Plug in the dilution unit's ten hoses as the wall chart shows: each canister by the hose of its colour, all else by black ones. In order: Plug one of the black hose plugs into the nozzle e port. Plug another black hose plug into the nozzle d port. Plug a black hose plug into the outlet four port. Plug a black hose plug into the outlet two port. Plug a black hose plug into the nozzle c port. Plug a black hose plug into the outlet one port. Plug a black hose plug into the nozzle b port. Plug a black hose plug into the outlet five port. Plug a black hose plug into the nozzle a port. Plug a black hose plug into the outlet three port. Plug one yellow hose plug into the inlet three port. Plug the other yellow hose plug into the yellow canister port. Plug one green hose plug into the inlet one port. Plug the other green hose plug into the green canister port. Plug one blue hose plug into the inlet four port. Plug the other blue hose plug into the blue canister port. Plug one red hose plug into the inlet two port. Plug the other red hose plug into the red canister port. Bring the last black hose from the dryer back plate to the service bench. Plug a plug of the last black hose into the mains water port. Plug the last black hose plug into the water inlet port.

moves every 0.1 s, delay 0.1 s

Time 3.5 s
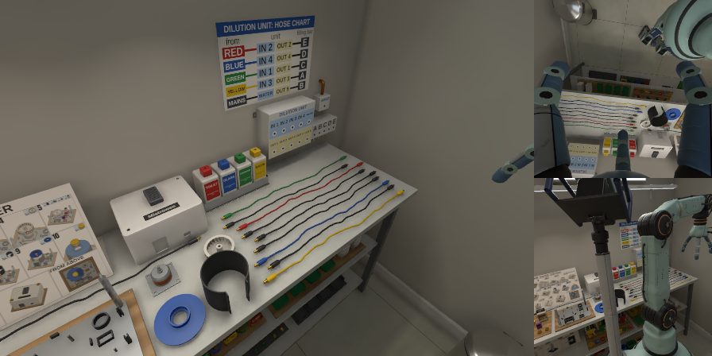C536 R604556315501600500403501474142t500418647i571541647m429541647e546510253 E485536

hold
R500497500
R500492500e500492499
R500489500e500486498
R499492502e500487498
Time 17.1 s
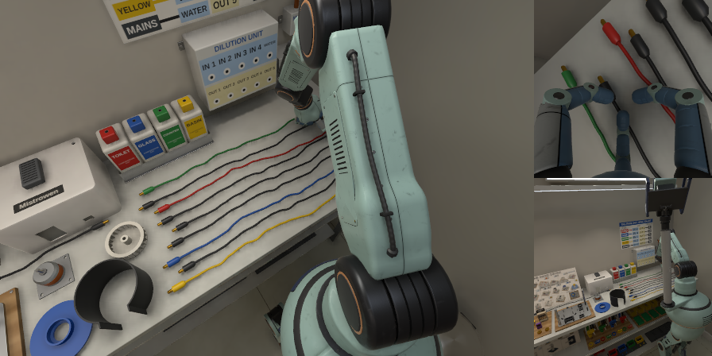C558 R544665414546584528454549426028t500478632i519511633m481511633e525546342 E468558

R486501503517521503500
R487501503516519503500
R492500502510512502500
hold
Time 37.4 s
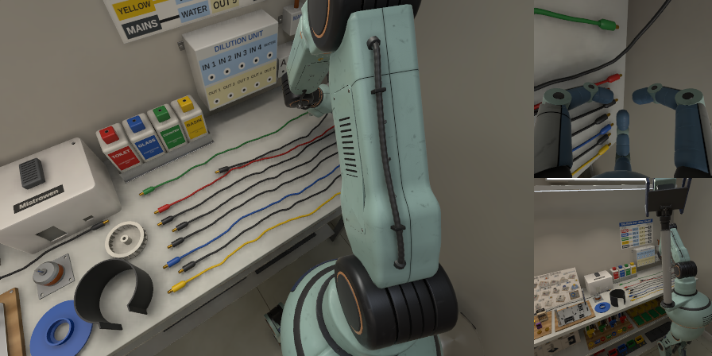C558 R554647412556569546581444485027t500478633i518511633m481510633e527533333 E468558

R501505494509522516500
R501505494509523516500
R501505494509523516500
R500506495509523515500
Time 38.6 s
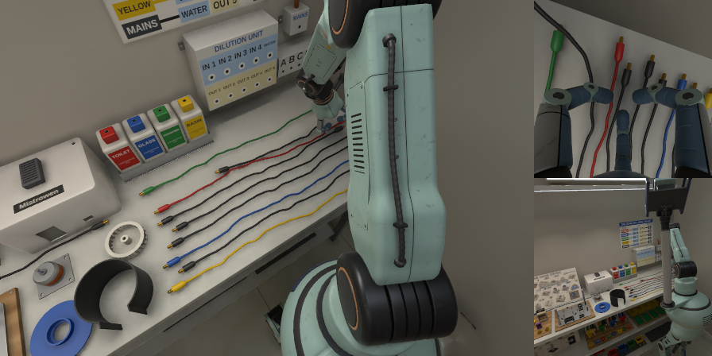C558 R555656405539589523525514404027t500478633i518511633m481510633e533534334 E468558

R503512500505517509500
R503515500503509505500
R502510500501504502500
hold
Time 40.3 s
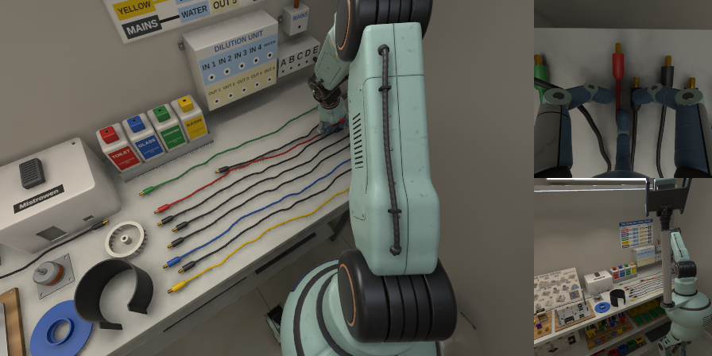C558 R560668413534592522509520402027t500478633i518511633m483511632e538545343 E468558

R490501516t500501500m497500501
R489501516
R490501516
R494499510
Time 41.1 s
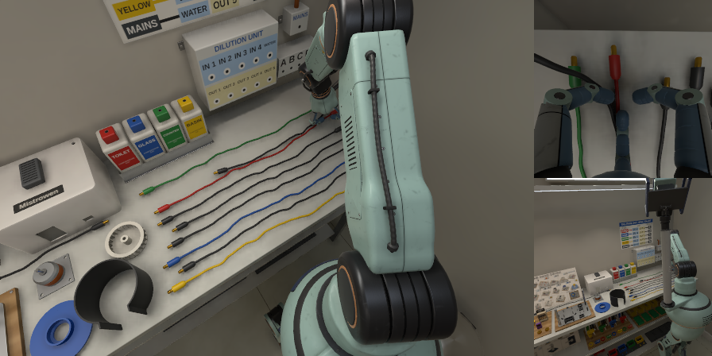C558 R555666422534591522509520403027t500479633i518511633m480510633e535548345 E468558

R525495477
R529499475
R527501477
R519506483
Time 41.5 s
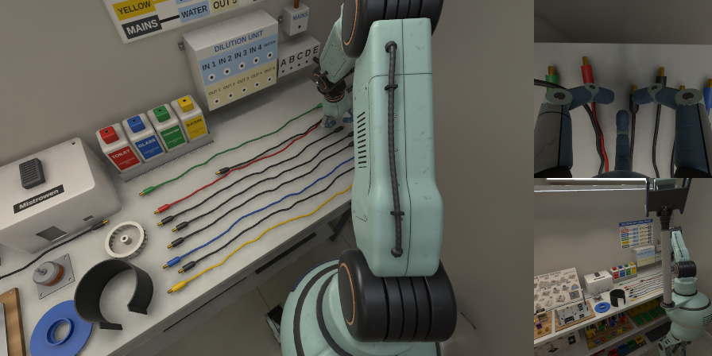C558 R565663413534591523509521403027t500479633i518511633m481510633e540541341 E468558

R512511489
R505513495
R501511499
R499507502
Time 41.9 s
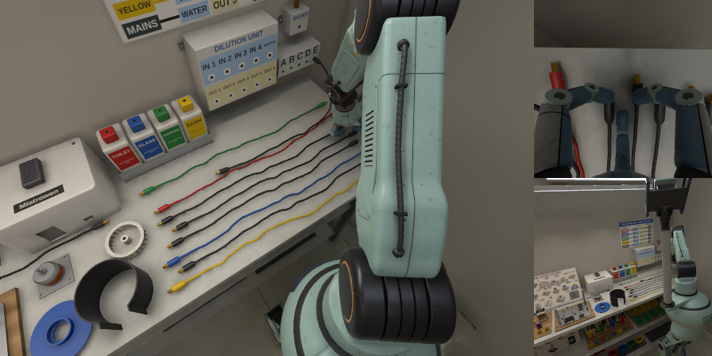C558 R571667408534591522509520403027t500479633i518511633m481510633e543541341 E468558

R497502505
R495500507
R494500509
R493500510
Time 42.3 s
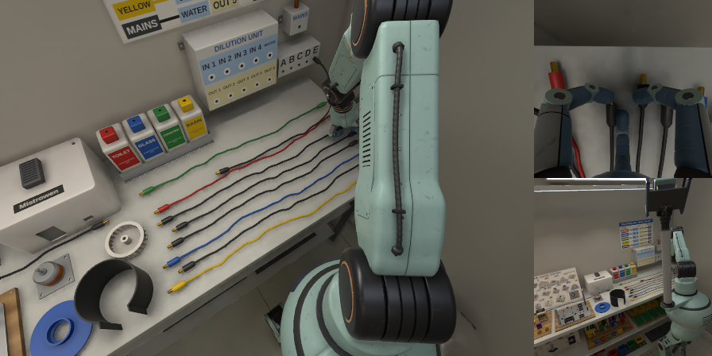C558 R570669409534591522509520402027t500479633i518511633m481510633e543543342 E468558

R494500509
R497497505
R499494501
R499489498501503500500
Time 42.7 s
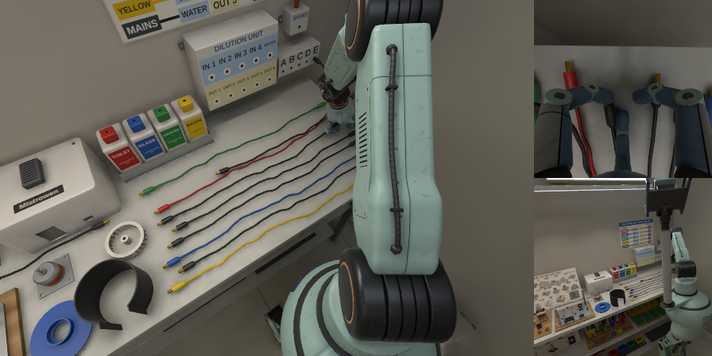C558 R567668413534591522509520402027t500479633i518511633m481510633e542545343 E468558

R497487495503506500500
R494490494506512500500
R491495495508517500500
R490499496509518500500
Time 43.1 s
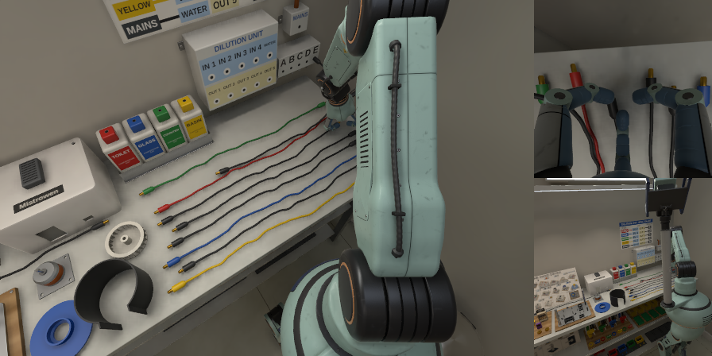C558 R566663412536590523499525403027t500479633i518511633m481510633e540541341 E468558

R490500496510518500500
R490500495511518500500
R490500495512517501500
R490501495513517502500
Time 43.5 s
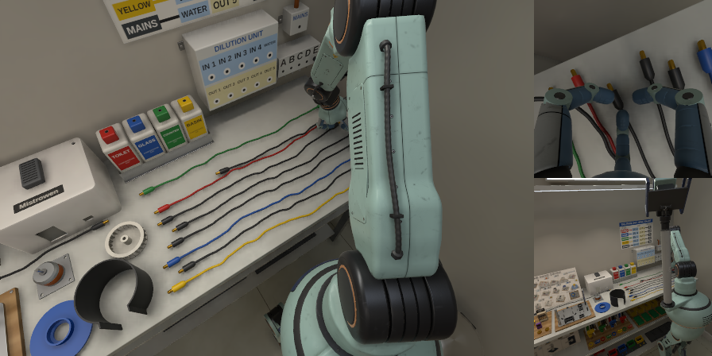C558 R562663409543587526473539412027t500479633i518511633m481510633e535540340 E468558

R490501495513517502500
R490500496513516502500
R491500496514516503500
R491501495514516504500
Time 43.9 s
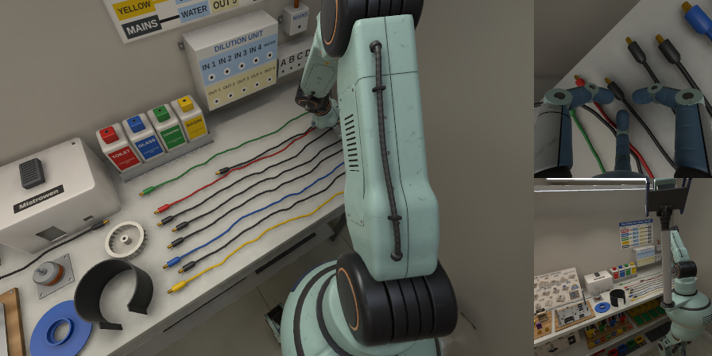C558 R557663408547582532452554431027t500479633i518511633m481510633e531540339 E468558

R491501495513514505500
R494500497508509503500
R498500499
hold
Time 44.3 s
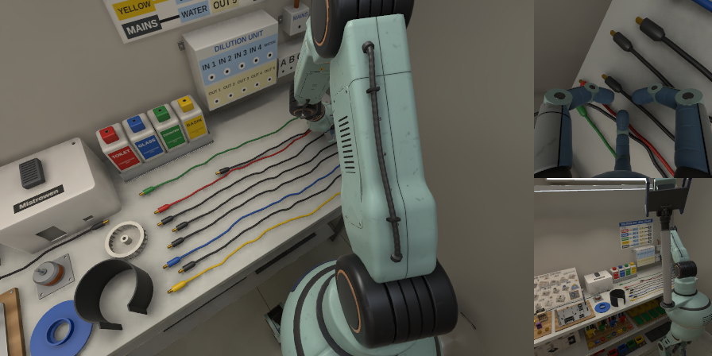C558 R554663406549579537437561452027t500479633i518511633m481510633e528539338 E468558

hold
R504500506495490499500
R507500512489481497500
R508500515487478496500
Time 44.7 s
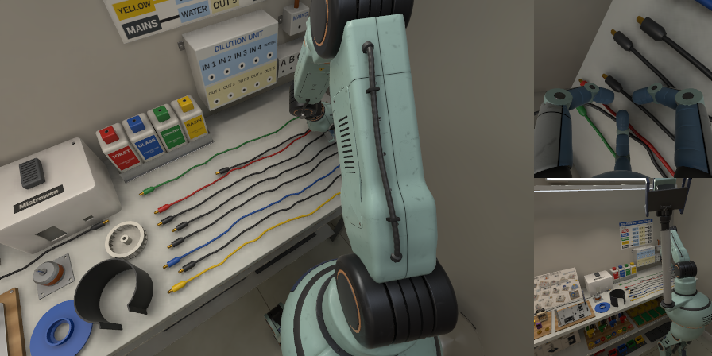C558 R555663407548580537440560447027t500479633i518511633m481510633e529539338 E468558

R507500515487477497500
R507499515487478497500
R508499515487477496500
R507500515487477496500
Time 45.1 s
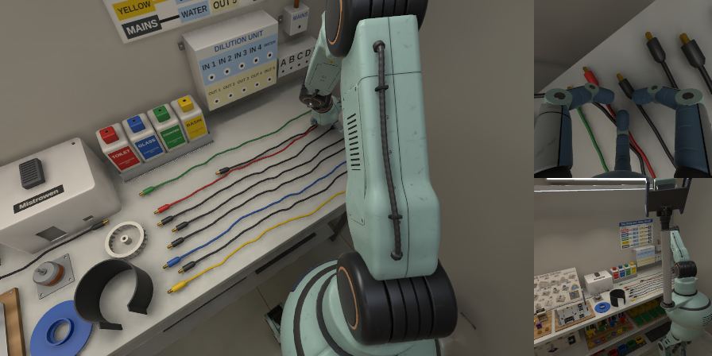C558 R558663413541584535466550420027t500479633i518511633m481510633e534541340 E468558

R508500515487477497500
R507500515487477497500
R507500515488478496500
R506505513490481497500
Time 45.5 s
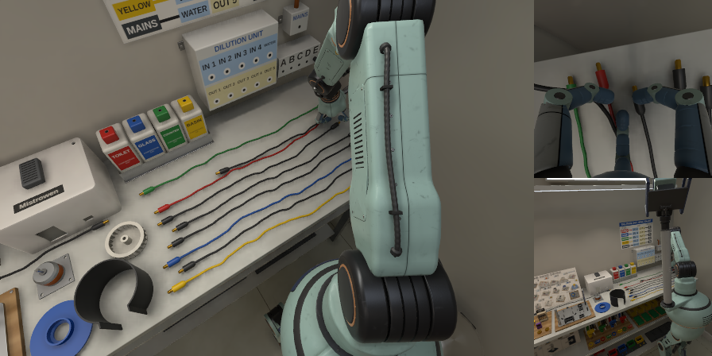C558 R561663420534589530499533405027t500479633i518511633m481510633e538543342 E468558

R506509511492485498500
R504512506495492499500
R501512502
R498508502500499499500
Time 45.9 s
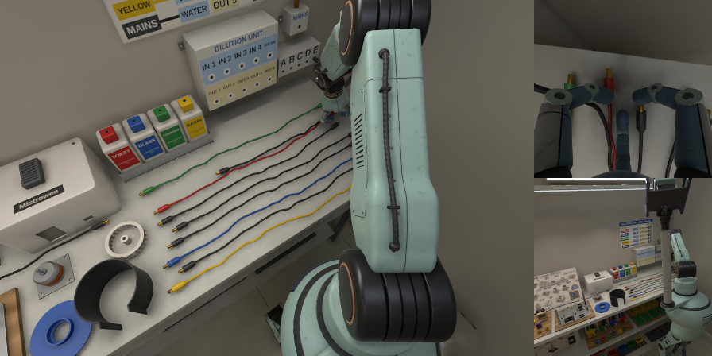C558 R563668424530592526520520404027t500479633i518511633m481510633e541550346 E468558

R496502504
R494501507t500499501
R492501511
R490501511t500498501
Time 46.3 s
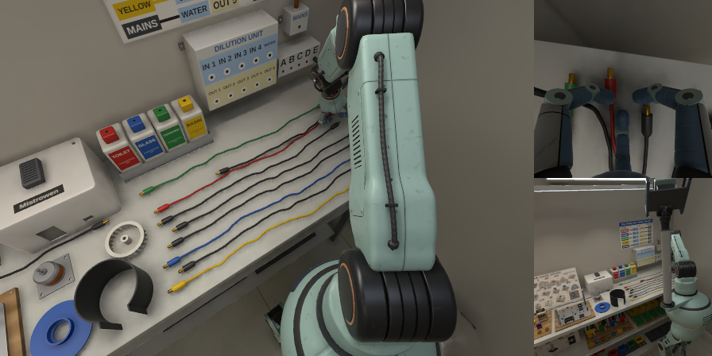C558 R561669426531591526521520404026t500480632i518511633m481510633e540551347 E468558

R491500511
R494498507
R498495501
R500489496501502500500
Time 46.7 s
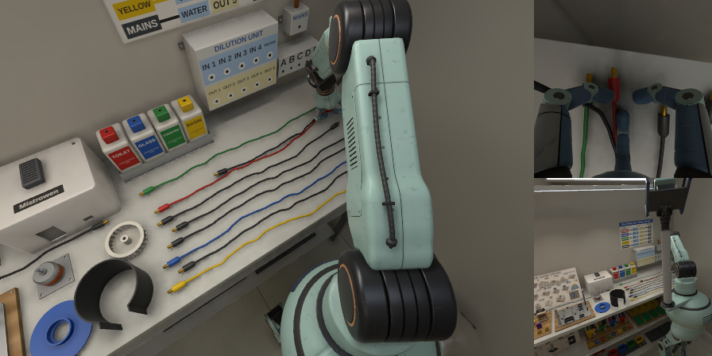C558 R558669430531591526521520404027t500478633i518511633m482510633e538554348 E468558

R501486493503506500500
R499489490505511500500
R497495487507516500500
R496499487508518500500
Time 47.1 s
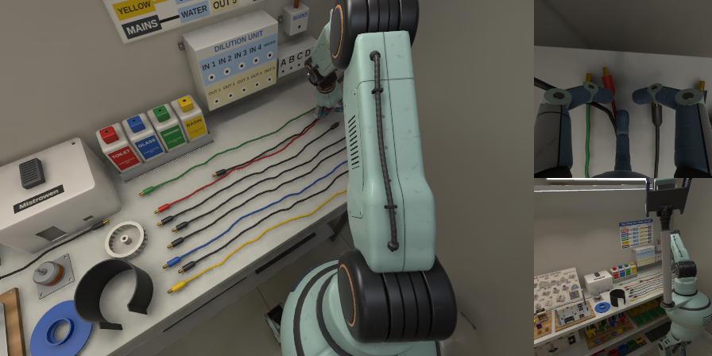C558 R558664427533590527513524404027t500478633i518511633m481510633e537549346 E468558

R496500487509517500500t500501500
R496500487509517500500
R497501486509517501500
R496501487510516501500
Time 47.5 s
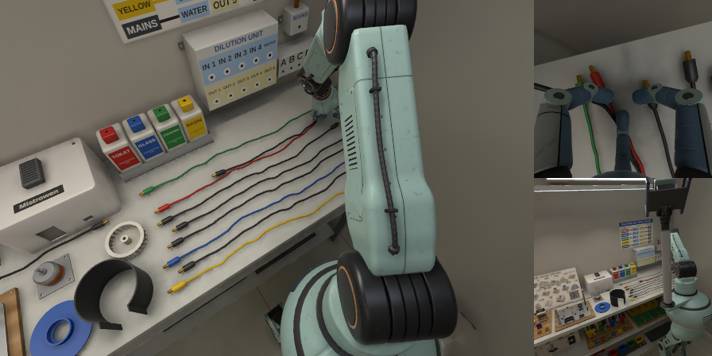C558 R556663422541587530487537408027t500478633i518511633m481510633e534546343 E468558

R496500487511515502500
R497500486512515503500
R497501486511515503500
R496501487511515504500
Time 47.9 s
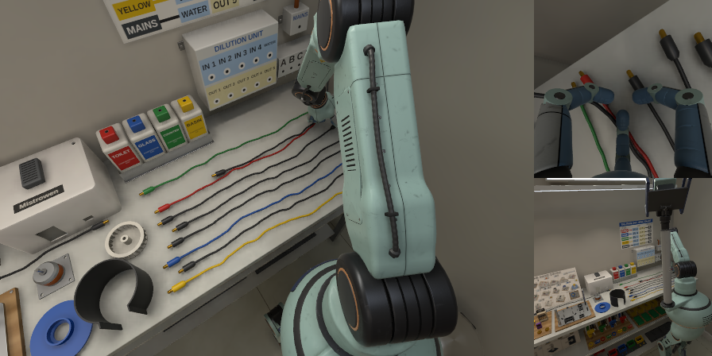C558 R555663416545583534465551421027t500479633i518511633m481510633e531543341 E468558

R497500487512514505500
R497500486512514506500
R497500487511513506500
R498500493507508504500
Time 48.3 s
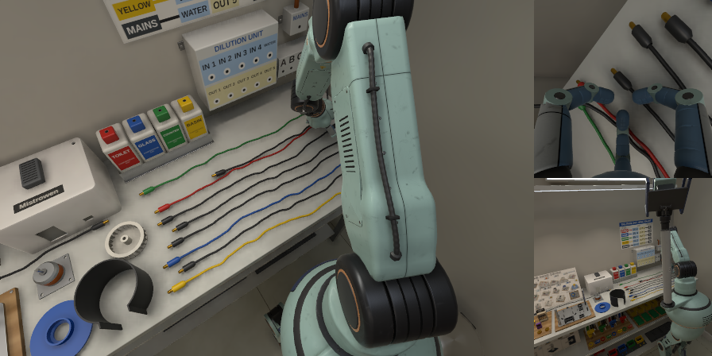C558 R554663410547580538446560441027t500479633i518511633m481510633e529540339 E468558

hold
hold
hold
R507502504500502500500
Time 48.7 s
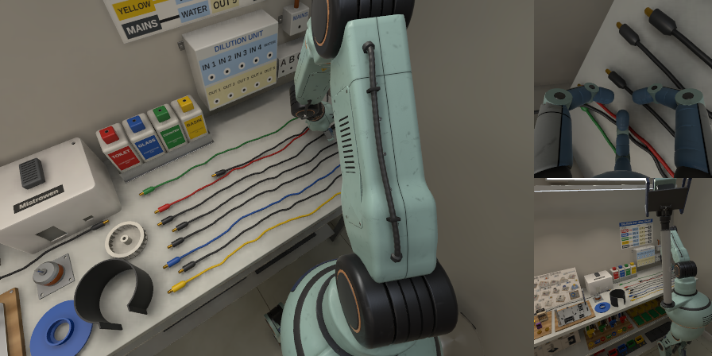C558 R553663408547579540440562449027t500479633i518511633m481510633e529540338 E468558

R514504510500503500500
R515506512500503500500
R513506510500503500500
R510507507
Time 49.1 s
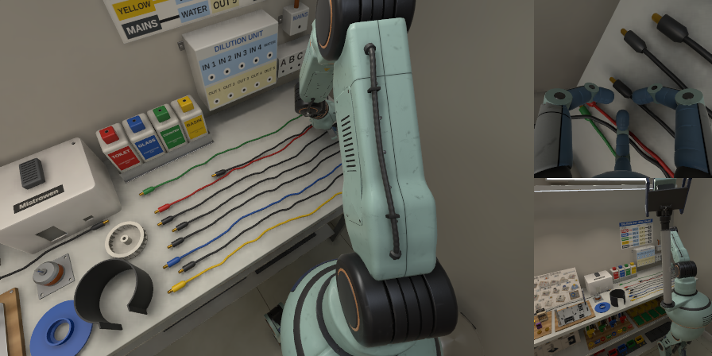C558 R557665411548579538438561451027t500479633i518511633m481510633e531542341 E468558

R506508505500501499500
R503509502
R501507501500500500500
R500507500
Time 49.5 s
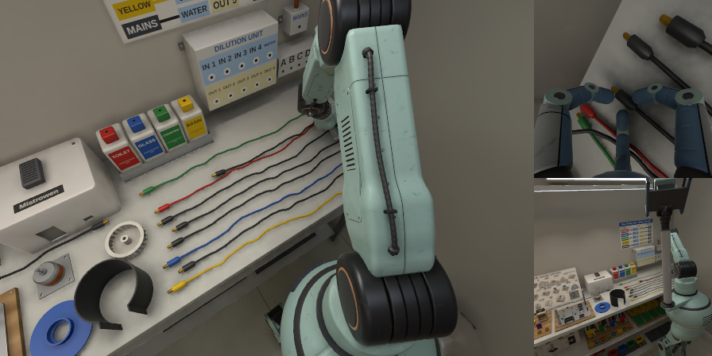C558 R561669414549579537438562452027t500479633i518511633m481510633e532546343 E468558

R500507500
Rm500501500
Rm500503501
Rm500504501
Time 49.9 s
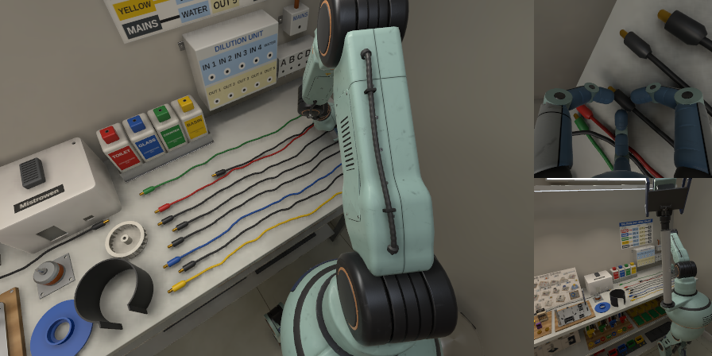C558 R561670414549579537437561452025t500479633i518509632m481508632e532547344 E468558

hold
Rt500505500i496500501m504501501
hold
Rt500505500i496499501m505500501
Rt500500499i495499500m505500500
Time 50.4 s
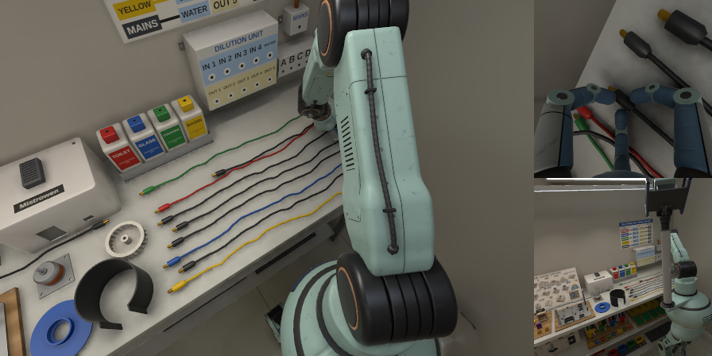C558 R561670414549579537437561452021t500482633i517508632m483507632e532547344 E468558

R501504500i499501500m505499500
Rt500501499i497500499m502500499
R501503501t500504498i494499497m505499497
R501500500t500505498i493499496m505499496
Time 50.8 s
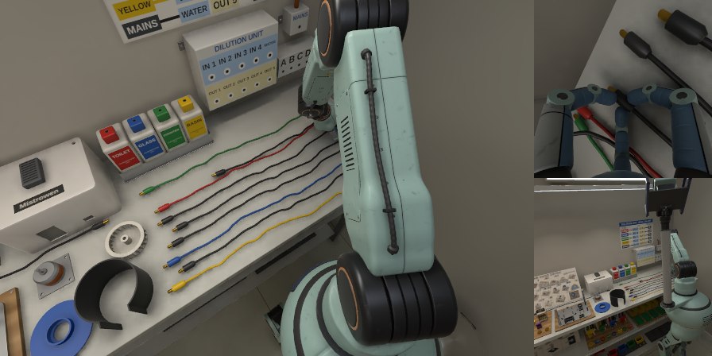C558 R561670414549579537437561452017t500482632i515506632m486506632e532547344 E468558

R501497500t500504499i495499498m504500498
R500494500t500503499i495498497m505499497
R500491500t500502499i494498497m507498497
R500488500t500503499i493497496m507498496
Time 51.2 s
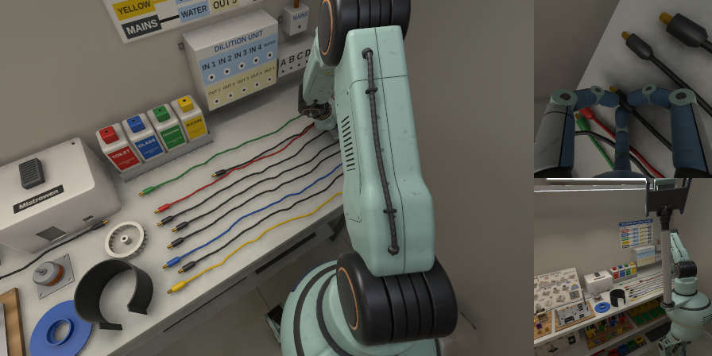C558 R561669414549579537437562452014t500486631i514507632m486506632e532546343 E468558

R500485501i492497496m508497496
R500483501t500503499i491497495m509497495
R500483500i491496494m509496494
R500489499t500503498i490496493m510496493
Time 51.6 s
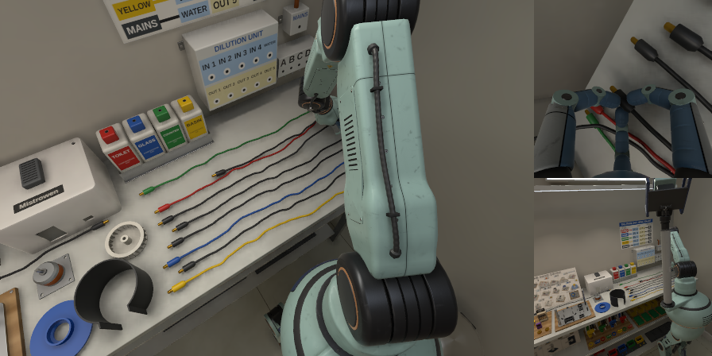C558 R561662414549579537438562452012t500488630i514506632m486506633e532542341 E468558

R500496500m511496493
hold
Ri489496493
Rt500502500
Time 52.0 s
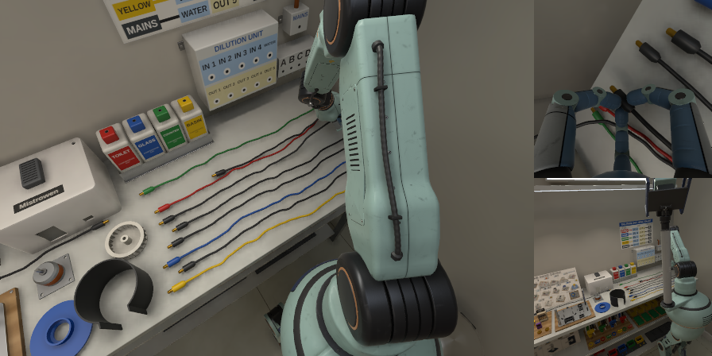C558 R561659414549579537438562452012t500489629i514506632m487506633e533540339 E468558

hold
hold
Rm511496492
hold
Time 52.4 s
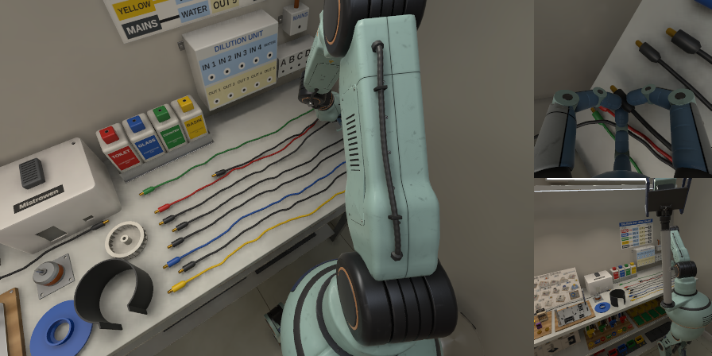C558 R561659414549579537438562452011t500489629i514506632m486506633e533540339 E468558

hold
R499489502500492496500
R498478504501483492500
R497475507501480491500
R496477511501480491500
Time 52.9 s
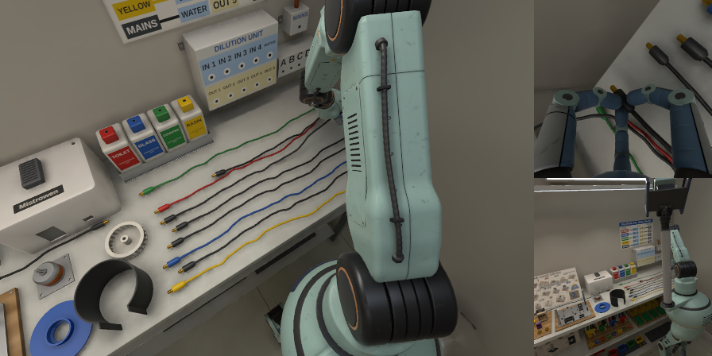C558 R560654415549576544448565445011t500489629i514506632m486506633e532537337 E468558

R495479514501480490500
R494479516502480490500t500501501m512497492
R493480516502481491500
R493481517501480491500t500499502i490497494m511497493
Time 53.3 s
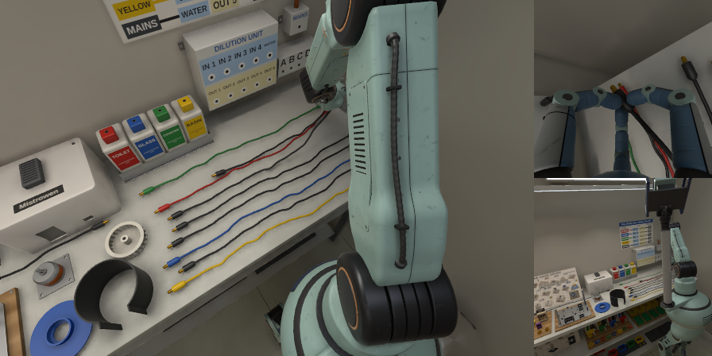C558 R558645421544568559477572435011t500489629i514506632m486506633e533532333 E468558

R494482519501480491500i491497494m510498493
R493484519501481491500i490497493
R492486521502480491500i491498494
R492488522502479491500i491498495m509498494
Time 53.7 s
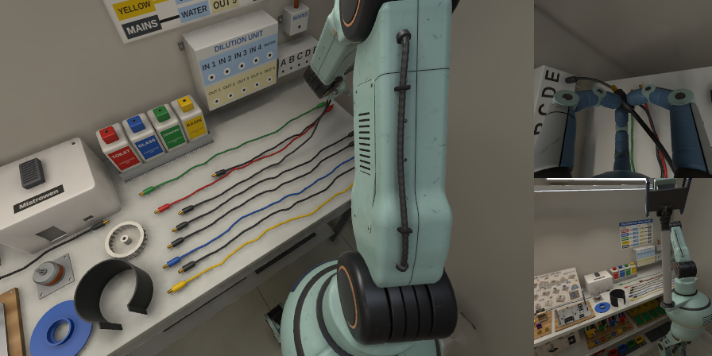C558 R554636430533561571507574433012t500488630i514506632m486506633e535530331 E468558

R492492523501480491500i491497494m510498493
R491496525501480491500t500501499i490497493m511497492
R490501525502480491500t500502499i489496493m512497492
R490505524502480491500
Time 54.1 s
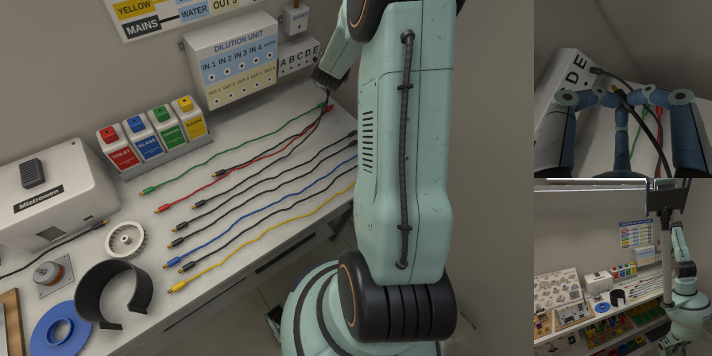C558 R550633440518556580537572441012t500488630i514506632m486506633e538532333 E468558

R490509523501480491500
R490511522501480491500
R490512519502482492500
R491513516502485494500
